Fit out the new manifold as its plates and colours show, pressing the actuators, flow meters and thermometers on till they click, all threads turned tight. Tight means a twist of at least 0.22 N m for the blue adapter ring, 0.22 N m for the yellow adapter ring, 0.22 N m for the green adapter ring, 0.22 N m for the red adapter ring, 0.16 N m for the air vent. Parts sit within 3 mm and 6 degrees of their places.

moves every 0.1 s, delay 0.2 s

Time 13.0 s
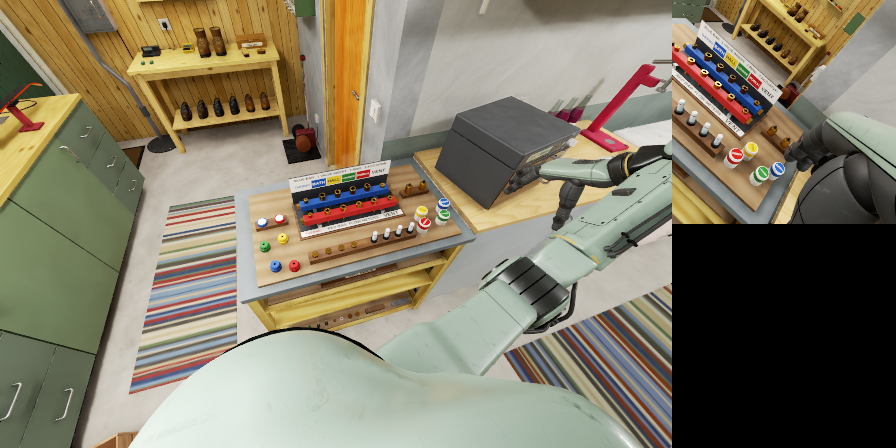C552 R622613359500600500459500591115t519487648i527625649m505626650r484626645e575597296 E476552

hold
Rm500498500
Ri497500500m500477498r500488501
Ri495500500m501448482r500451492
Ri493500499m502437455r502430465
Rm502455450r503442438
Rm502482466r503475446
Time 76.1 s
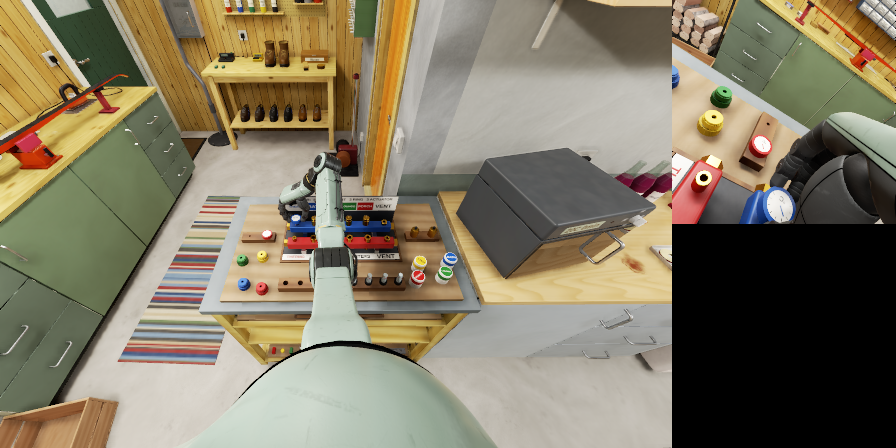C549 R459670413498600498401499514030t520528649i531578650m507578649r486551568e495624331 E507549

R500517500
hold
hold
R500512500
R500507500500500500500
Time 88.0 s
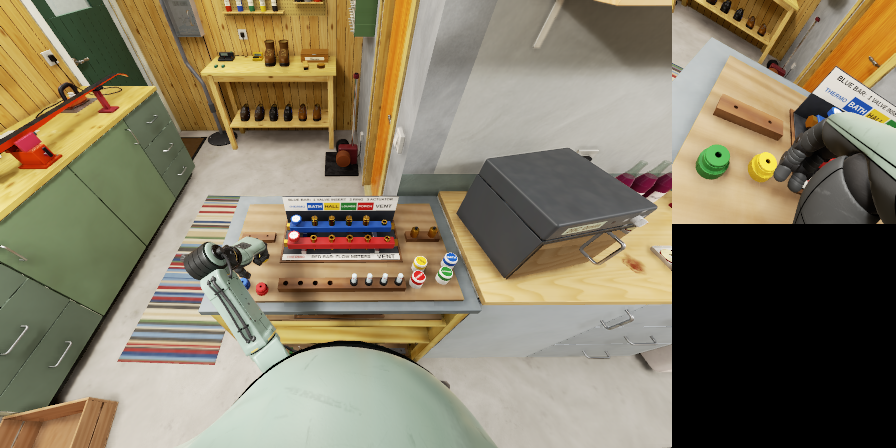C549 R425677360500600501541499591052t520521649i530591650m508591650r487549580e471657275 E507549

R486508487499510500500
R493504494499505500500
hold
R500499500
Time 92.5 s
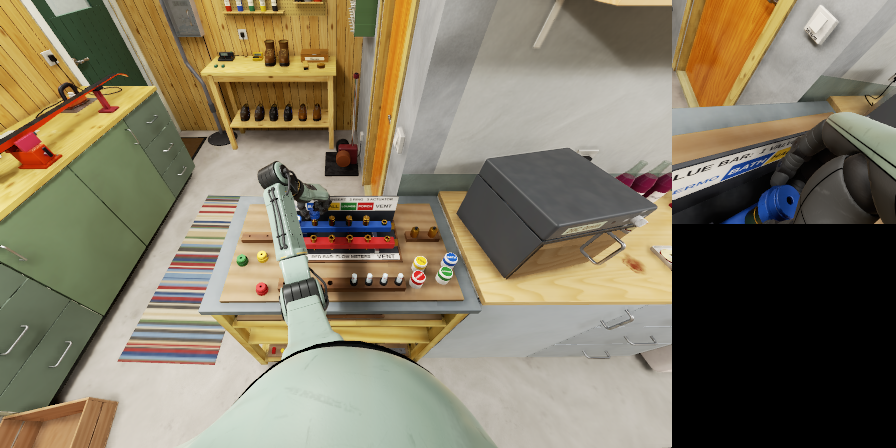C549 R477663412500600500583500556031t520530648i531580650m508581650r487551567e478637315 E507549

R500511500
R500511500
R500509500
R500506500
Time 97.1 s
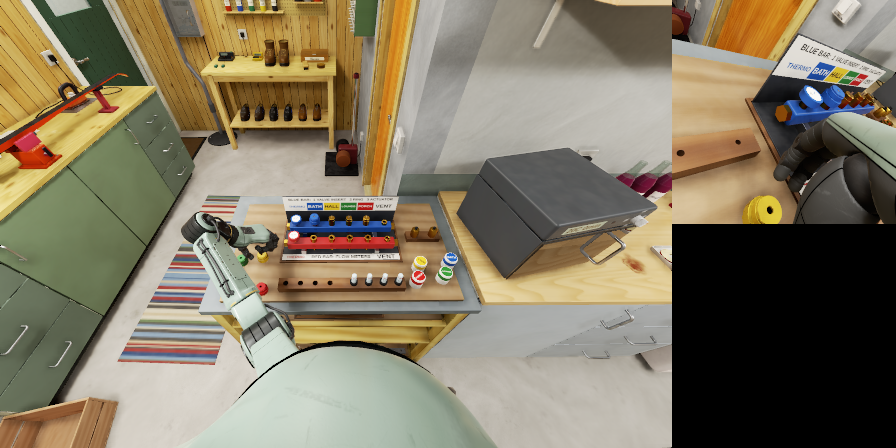C549 R429681382500600500581500559053t519520649i531592650m508592650r487548579e459644296 E507549

R500516501t500505500i500495500m500495500
R500513500t500504500i500495500m500495500
R500509500t500504500i500495500m500495500
R500504500t500504500i500495500m500495500
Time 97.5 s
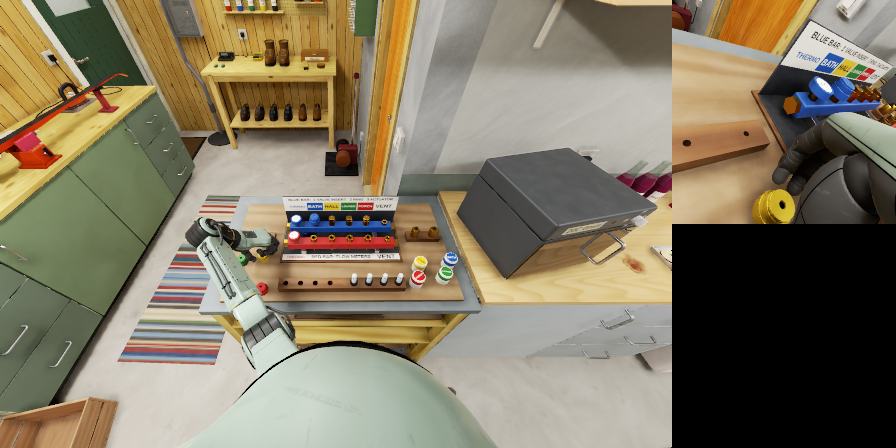C549 R429688382500600500581500559041t519526649i531586650m508585650r487548579e460645295 E507549

Rt500505500i500495500m500495500
Rt501500500i500495500m500499500
R501500500t500505499i500498499m500498499
R500495500t501511498i499497499m500496498r500500497
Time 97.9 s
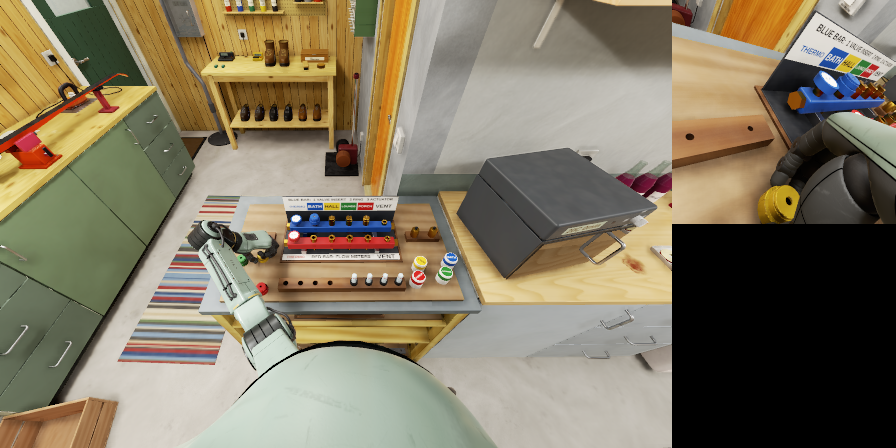C549 R429689383500600500581500559034t519528649i531580650m508581650r487548579e460645295 E507549

R501488500t501516496i499495498m500494497r500500496
R504480502m500494498
R509474504t501515497i499493498m500493498r500500497
R517467508r500500497
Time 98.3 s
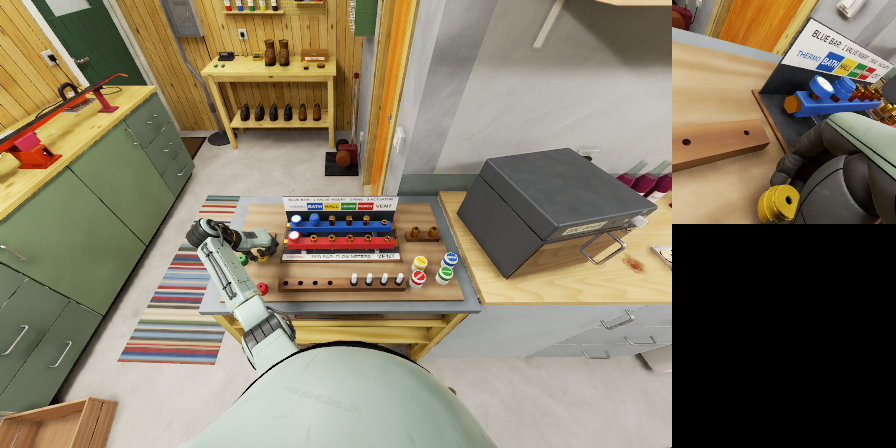C549 R430684383500600500581500559031t520530648i531580650m508580649r487548576e460645295 E507549

R524463511r500500497
R528463513r500501497
R531466514r500501497
R536474517
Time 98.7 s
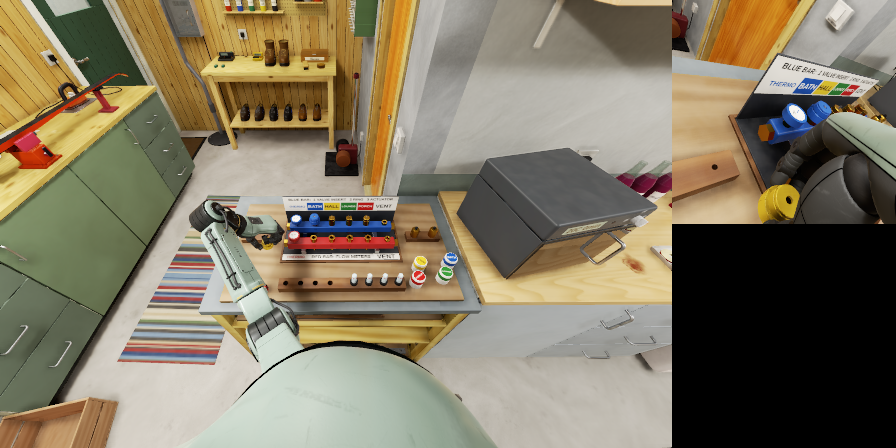C549 R439669387500600500581500559031t520530649i531580650m508580650r487549572e463643300 E507549

R541483519500501499500t500514497r500501497
R544490520
R545494521500501500500
R545496521r500502499
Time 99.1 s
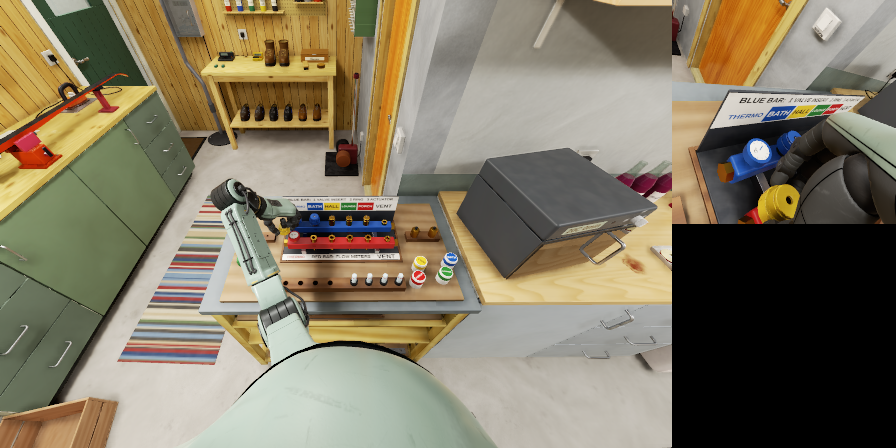C549 R457660395500600500581500558031t519530649i531580650m508580650r487550569e469642305 E507549

R545496521500501500500
R545497521
R544499520501501499500
R540502518501501499500
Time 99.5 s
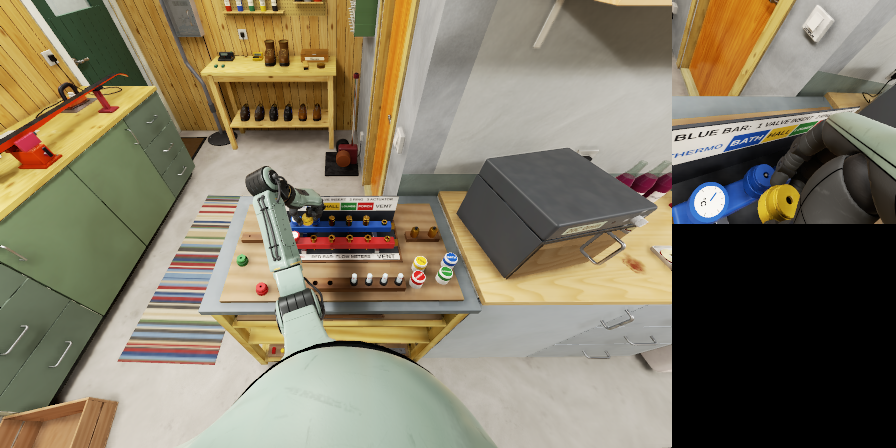C549 R477659404499600499582501557031t519530649i531580650m508581650r487552567e478640311 E507549

R533506515
R524507510
R516505507
R508503504
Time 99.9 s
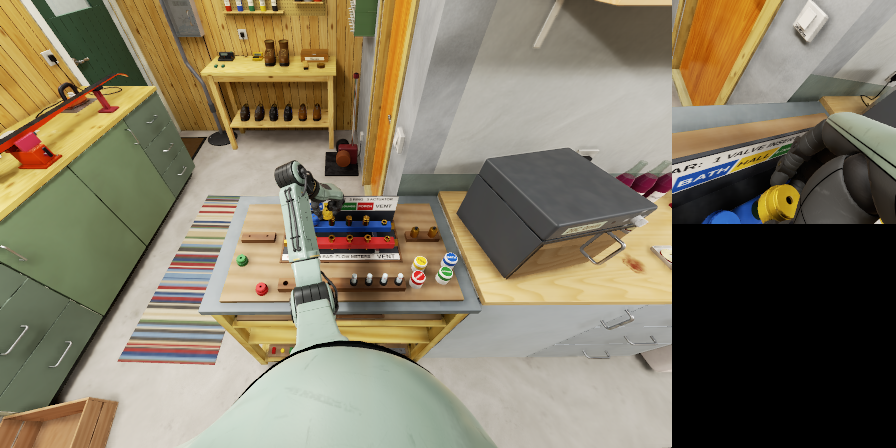C549 R492661411500600499582500557031t519530649i531580650m508581650r487552567e485639314 E507549

hold
hold
hold
R499503499
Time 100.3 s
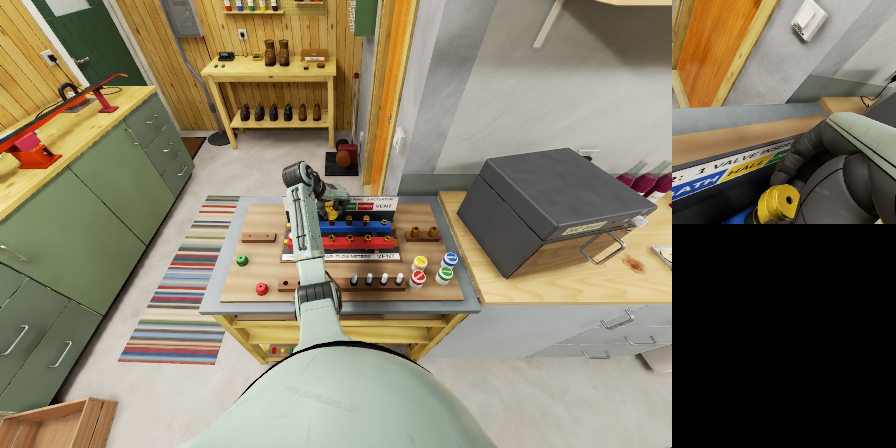C549 R494662412500600500582500557031t519530649i531580650m508581650r487552567e486639314 E507549

R498506499
R499509499
R500510500
R500511500
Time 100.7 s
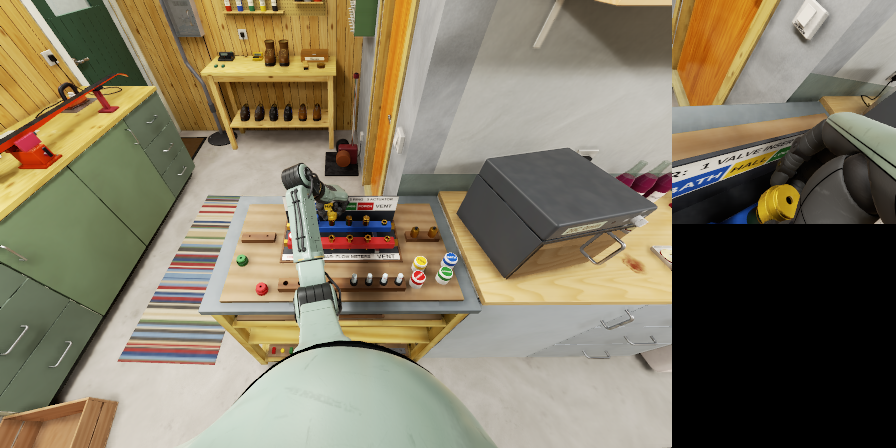C549 R493664412500600500582500557031t519530649i531580650m508581650r487552567e486640313 E507549

R500510500
R500508500
R500507500
R500505500
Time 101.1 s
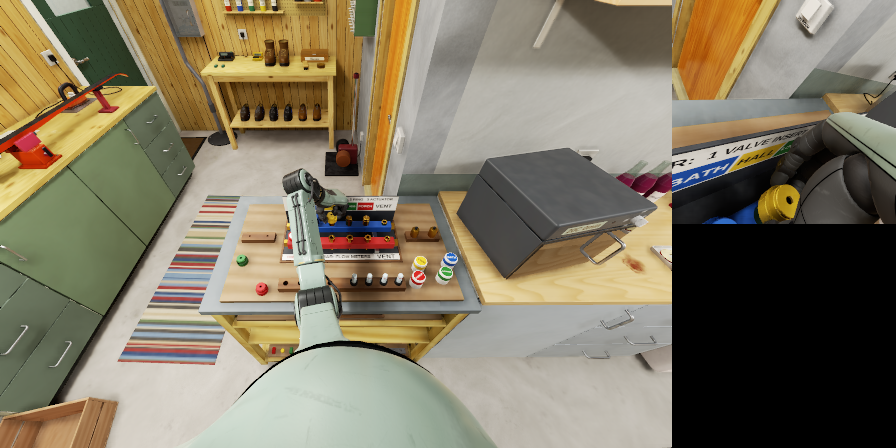C549 R493669412500600500582500557031t519530649i531580650m508580650r487552567e486641312 E507549

R500503500
hold
hold
hold
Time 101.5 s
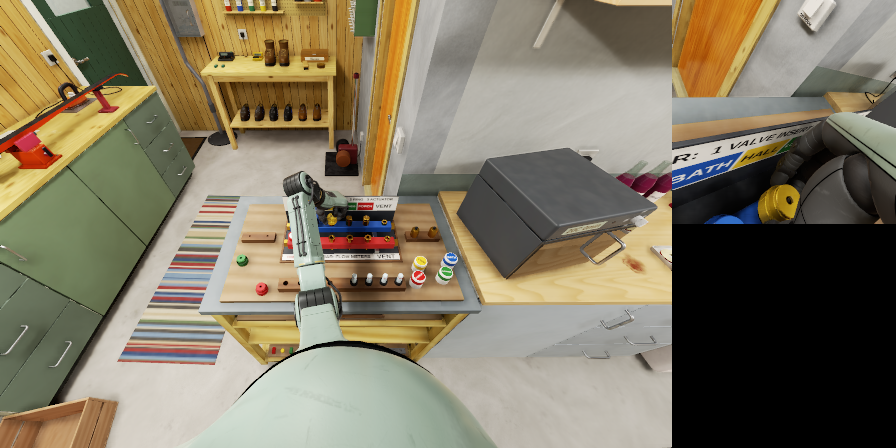C549 R493670412500600500582500557031t519530649i531580650m508581650r487552567e486642312 E507549

R500501500t500507499i499496500m500496499
Rt500499500i500499500m500499500
Ri500500499m500501500
Ri500501500
R500499499t500499500i500501500m500501500
R499497499i500501500m500501500
R500491500t500495500i500505500m500505500r500500501
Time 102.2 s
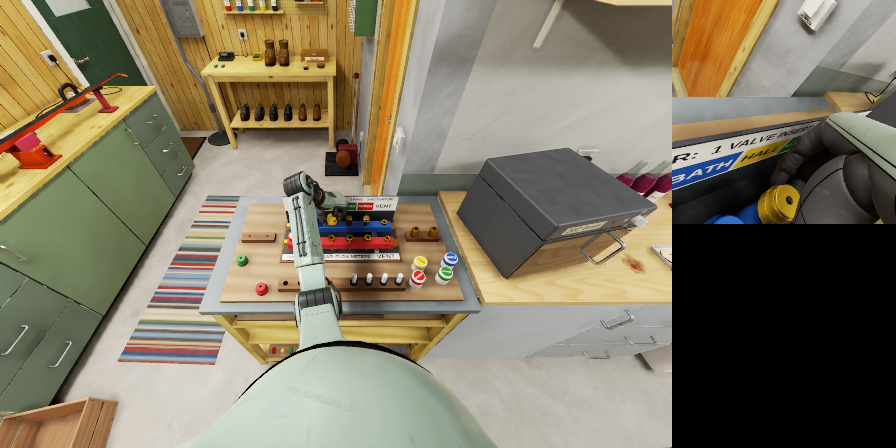C549 R494670412500600500582500557035t519528649i531582650m508582650r487552567e486642311 E507549

R500484500t500493500i499510500m500510499r500498505
R500483500r500499506
R498485500i500504500m500504500r500499506
R490486496r500499506
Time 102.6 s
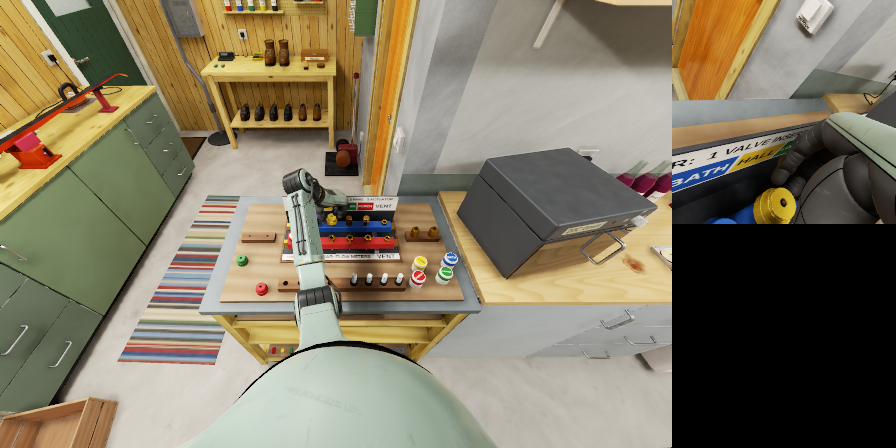C549 R493666412500600500582500557048t519523649i531590650m508590650r487551571e486640313 E507549

R478486491500501500500r500498505
R465490485r500498504
R454495481
R450500479
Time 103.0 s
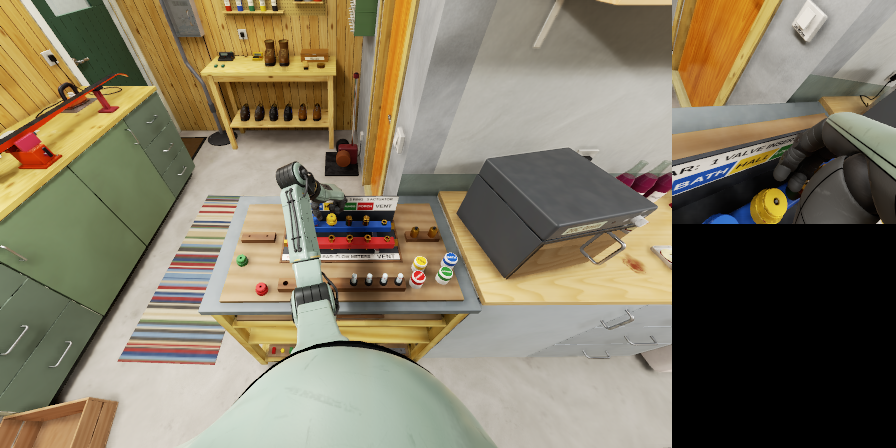C549 R486659409500600500583500556052t519521649i531592650m508592650r487549578e481640312 E507549

R449502479
R449504479499501500500
R449506479
R449508479
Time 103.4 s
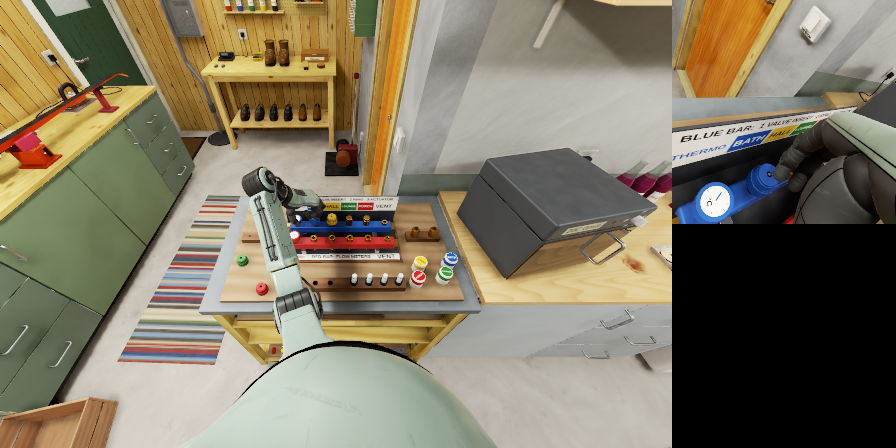C549 R465660400501600500583499556052t519521649i531592650m508592650r487548579e471641308 E507549

R450510479500501501500
R451515480
R453521481
R455525481
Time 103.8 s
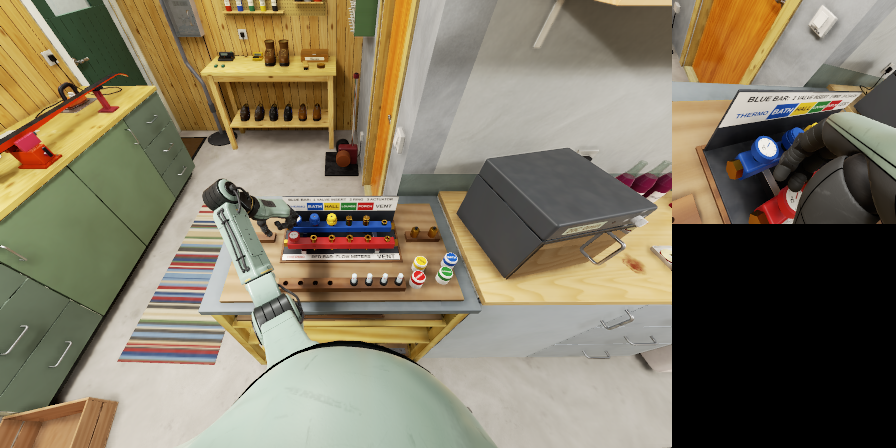C549 R442664391501600500584499554052t519521649i531592650m508592650r487548579e461640303 E507549

R456525482
R459523483
R463520485500501501500
R473515489
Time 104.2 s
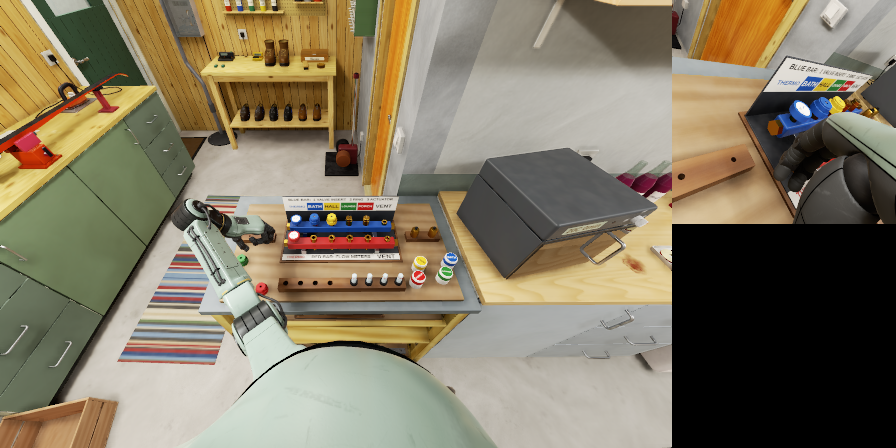C549 R422674383501600500584499554052t519521649i531592650m508592650r487548579e452638299 E507549

R482510492
R491505496
hold
hold
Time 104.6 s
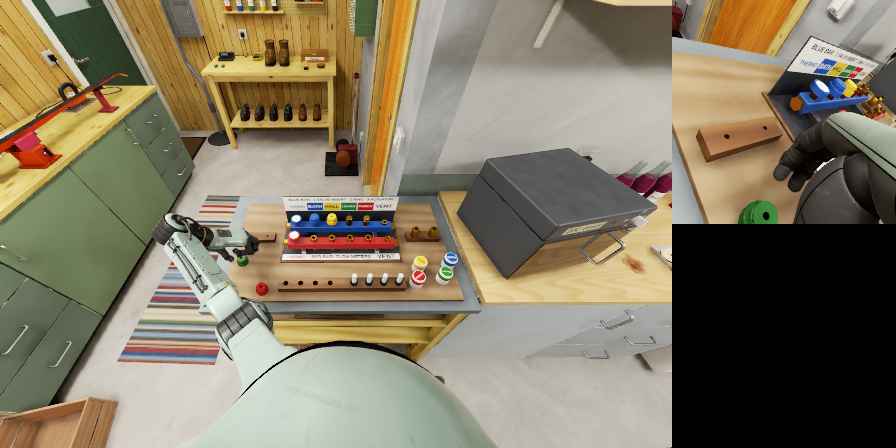C549 R411681378500600500585500553052t519521649i531592650m508592650r487548579e448636298 E507549

hold
hold
hold
R500506501t500504500i500496500m500496500
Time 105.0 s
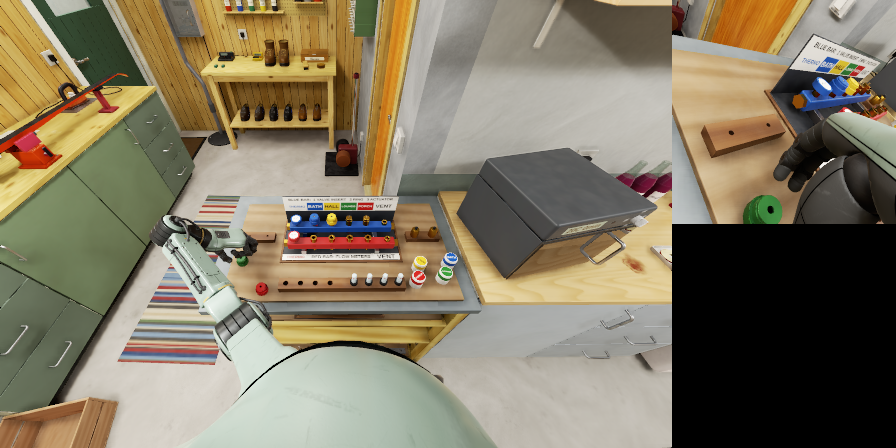C549 R411681378500600500585500553052t519521649i531592650m508592650r487548579e448636298 E507549

R500513501t500505500i500495500m500495500
R500516501t500505500i500495500m500495500
R500516500t500505500i500495500m500495500
R500513500t500504500i500495500m500495500
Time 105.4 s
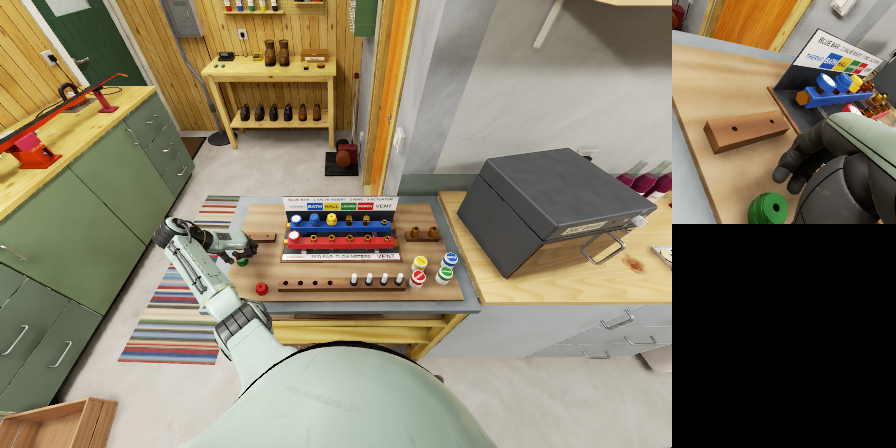C549 R411685379500600500585500553043t519525649i531587650m508587650r487548579e448636298 E507549

R500509500t500504500i500495500m500495500
R500504500t500505500i500495500m500495500
Rt500501500i500499500m500499500
Rt500506498i499498499m500498499r500500499
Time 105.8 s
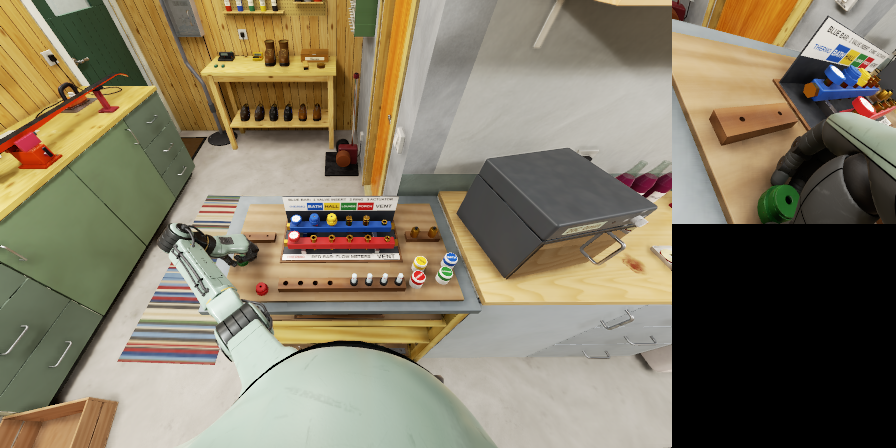C549 R411689379500600500585500553034t519528649i531582650m508581650r487548579e448636298 E507549

R500500500t501512497i499495498m500496498r500500497
R500495500t501515497i499493499m500494498r500500496
R502488500t501513497i499493499r500500496
R508481503t501513497m500493498r500500497
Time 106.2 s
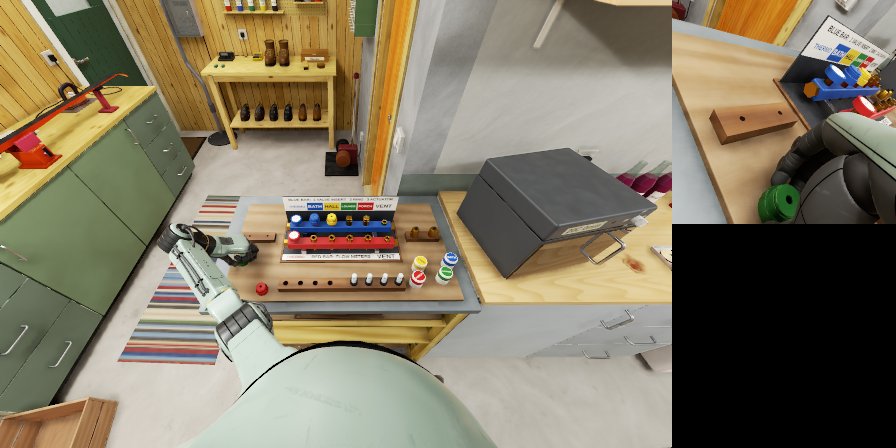C549 R411689378500600500585500553032t520530648i531582650m508581650r487548577e448636298 E507549

R517477506r500500497
R529475510r500501497
R538475513
R542474514500499499500r500501497
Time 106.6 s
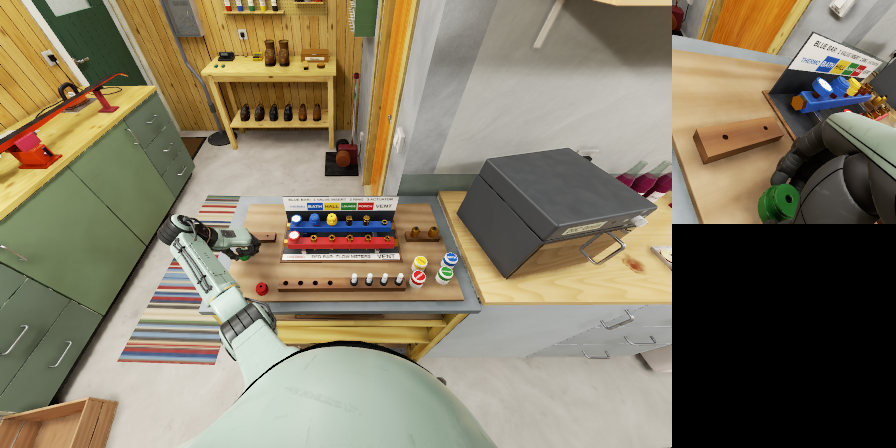C549 R418679381500600500585500553032t520530648i531582650m508581650r487549572e452638299 E507549

R543473514
R544474514t500513497r500501497
R544475515500500500500
R545481516
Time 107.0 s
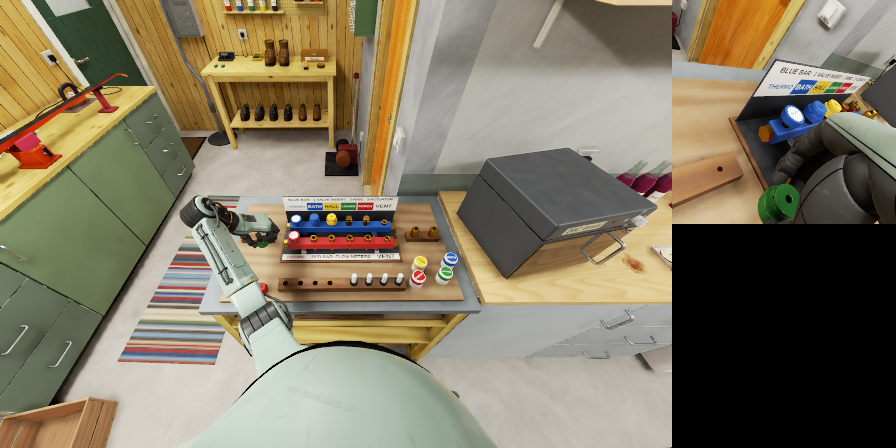C549 R437667387500600500584500554032t520530648i531582650m508581650r487550569e460641301 E507549

R548486517i499492498r500502499
R549491517500499499500
R549495517
R550497517
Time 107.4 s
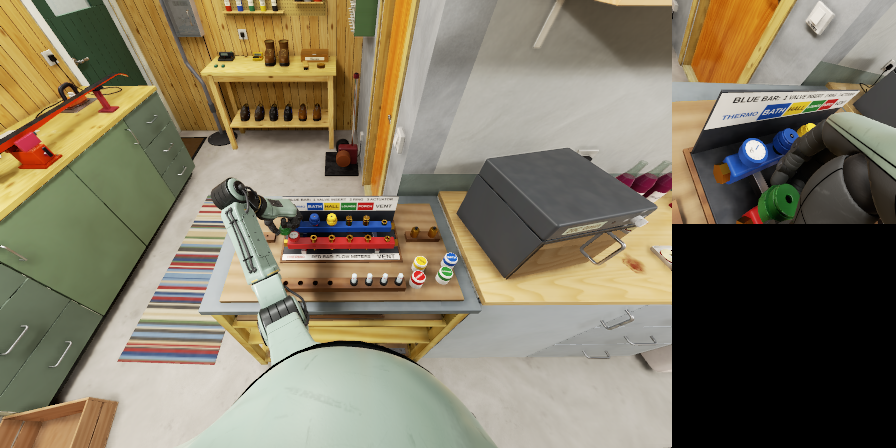C549 R458660394500600500583500555032t520530648i531581650m508581650r487552567e469642305 E507549

R550496517
R550496517
R549497517
R549498516500499500500
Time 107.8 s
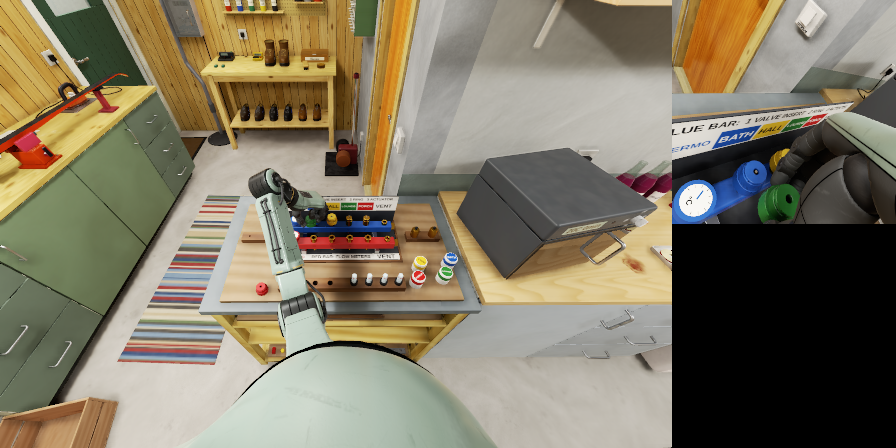C549 R480659402500600500583500555032t519530648i531581650m508581650r487552567e479642309 E507549

R549500516
R545503515
R538506513
R527507509501500499500
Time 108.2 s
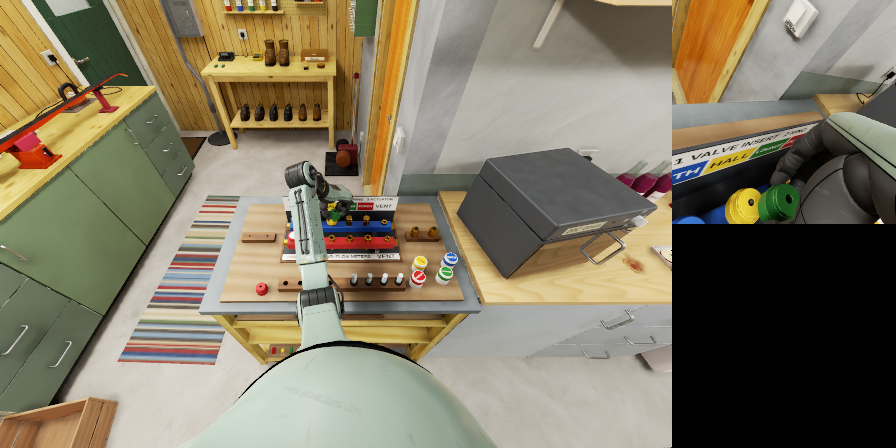C549 R501659409499600499583501556032t519530648i531581650m508581650r487552567e489641313 E507549

R517506506
R508503503
hold
hold
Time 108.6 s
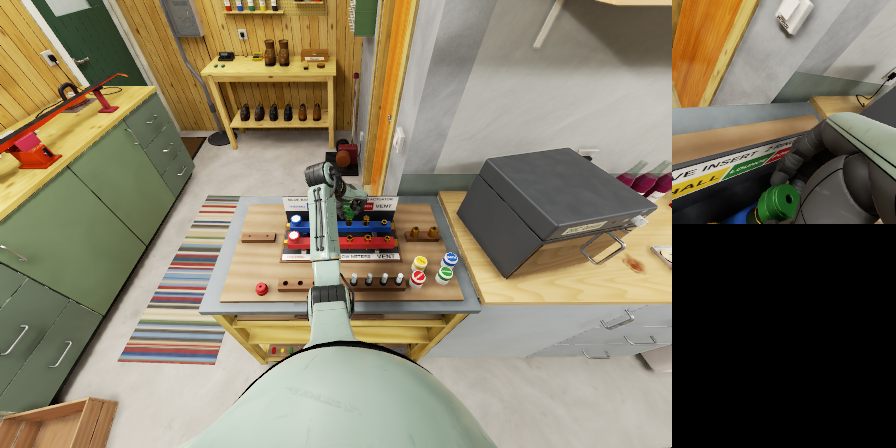C549 R510662412500600499583500556032t519530648i531581650m508581650r487552567e493641314 E507549

R500500500
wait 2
R499503499
R499506499
R499508500
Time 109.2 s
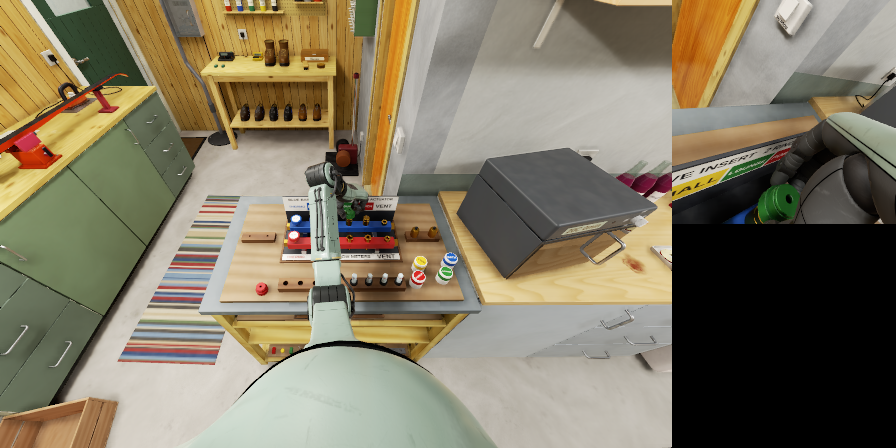C549 R510662412500600500583500556032t519530648i531581650m508581650r487552567e493641313 E507549

R499510500
R500511500
R500511499
R500509500
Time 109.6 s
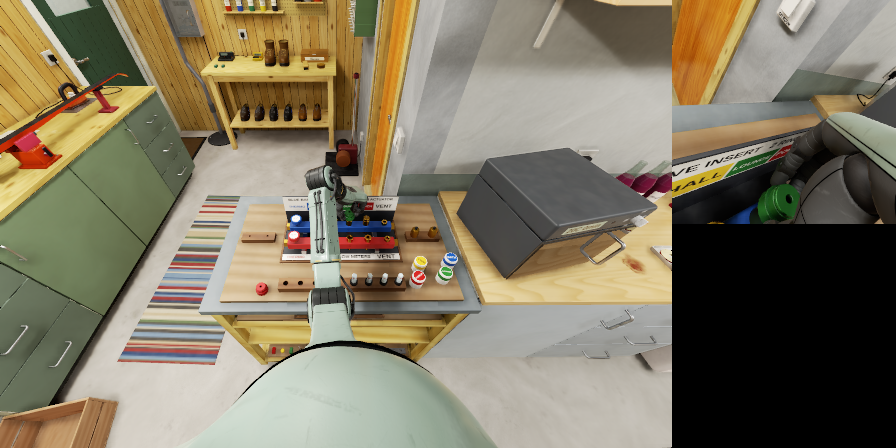C549 R510666412500600500583500556032t519530648i531581650m508581650r487552567e493642312 E507549

R500507500
R500504500
R500503500
hold
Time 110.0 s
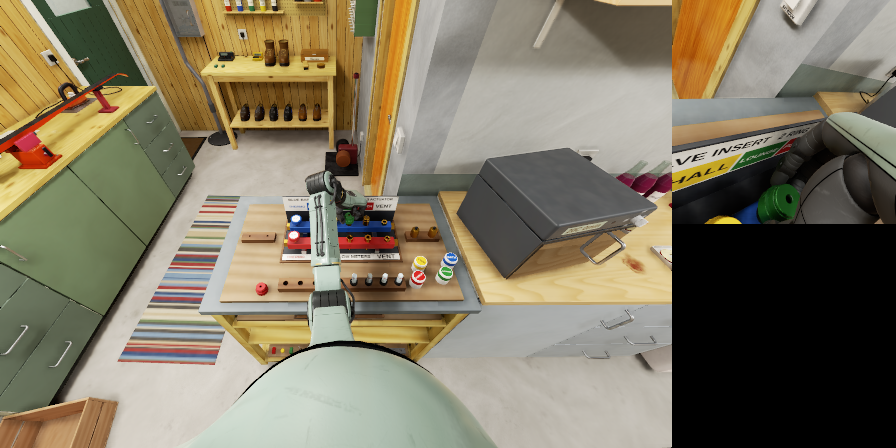C549 R510670412500600500583500556032t519530648i531581650m508581650r487552567e493643311 E507549

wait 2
R500500500t500506499i500496499m500497499
Rt500499500i500499500m500499500
R499501500i500501500m500501500
R499501500
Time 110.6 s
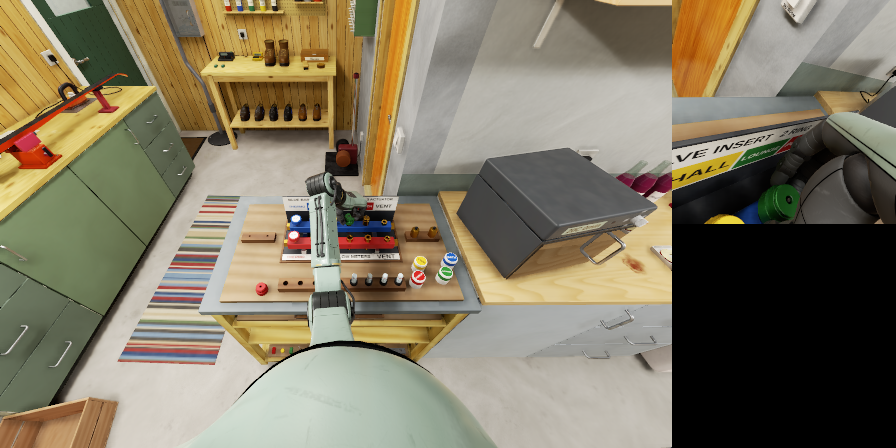C549 R510670412500600500583500556035t519528649i531582650m508582650r487552567e493643311 E507549

R499499500t500499500i500501500m500501500
R500496500i500501500m500501500
R500490500t500495500i500505500m500505500r500500501
R500485500t500492500i499509500m500510500r500498505
R501484500t500494500m500508500r500499506
R500486498i500504500m500504500r500499506
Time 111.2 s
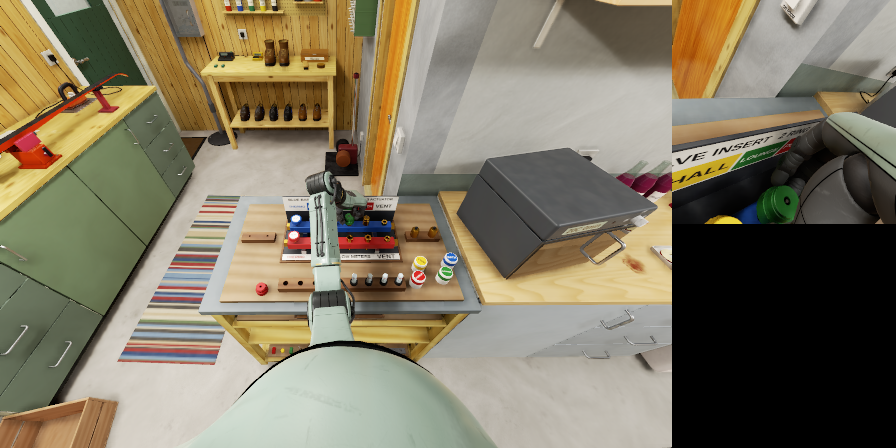C549 R510667412500600500583500556042t519525649i531586650m508586650r487552568e493642312 E507549

R492487492500499500500r500499506
R482487486500497500500r500498505
R472492477499495500500r500498504
R464497470499495500500
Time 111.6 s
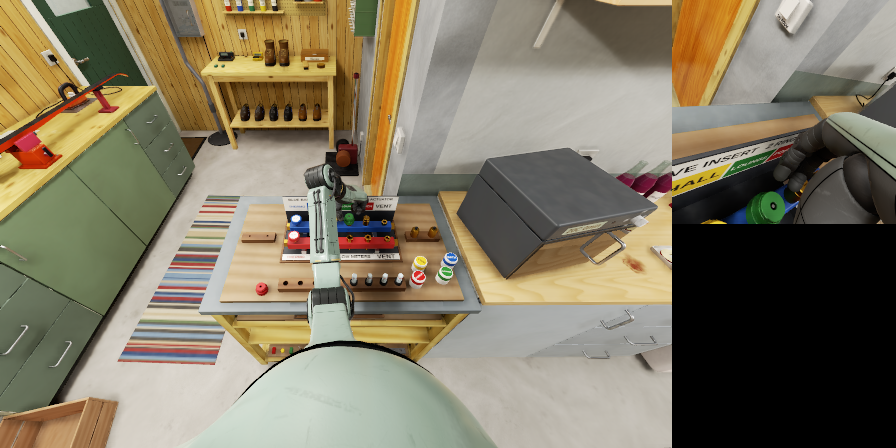C549 R507661410500600500582500557052t519521648i531592650m508592650r487550576e491643311 E507549

R460503467500495500500
R459506467500494500500
R460509467499494500500
R460510467499494500500
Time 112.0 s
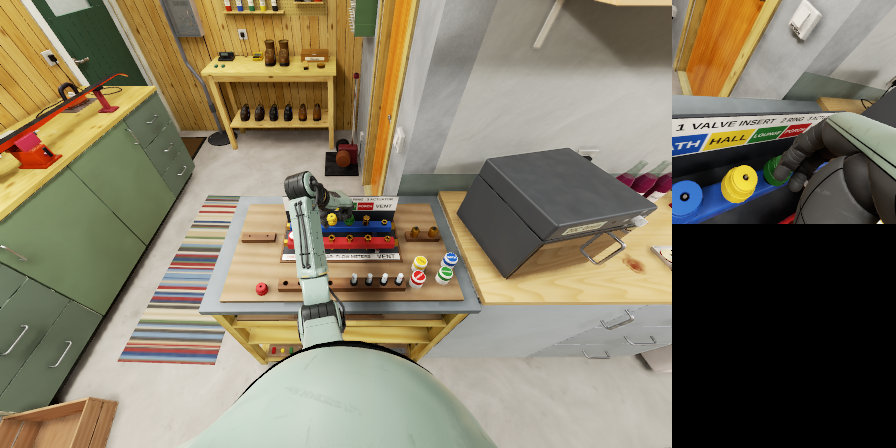C549 R492660397500600501577499563052t519521648i531592650m508592650r487548579e486649301 E507549

R459511466499494501500
R459512466499494501500
R460514467499494500500
R461515468499494500500
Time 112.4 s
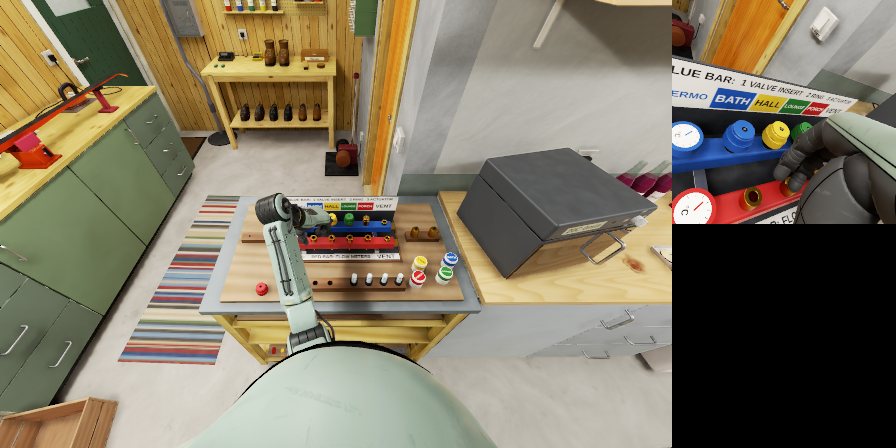C549 R474665382500600501571499570052t519521648i531592650m508592650r487548579e481655289 E507549

R461516468499494501500
R461517468499494501500
R461517468500494500500
R462516468500495500500
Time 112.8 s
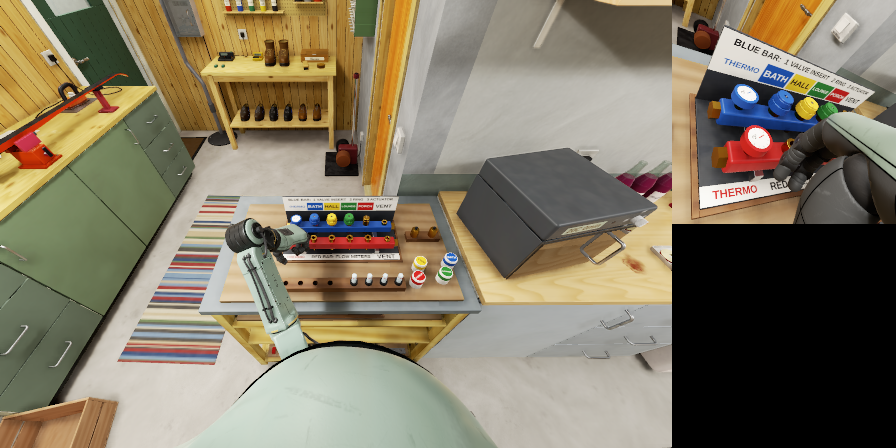C549 R456671368500600500564500577052t519521648i531592650m508592650r487548579e479659278 E507549

R465515471499495501500
R470513475499495501500
R477510482
R485507488499498501500
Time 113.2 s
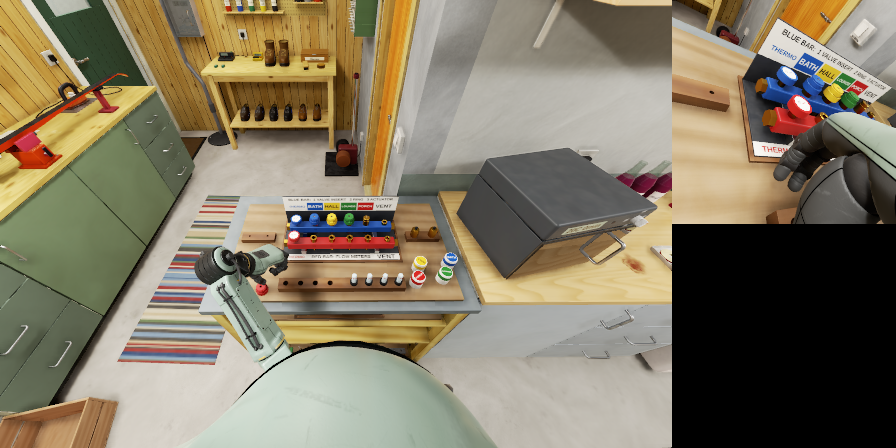C549 R440678355501600500558499582052t519521648i531592650m508592650r487548579e477660270 E507549

R492503494
hold
hold
hold
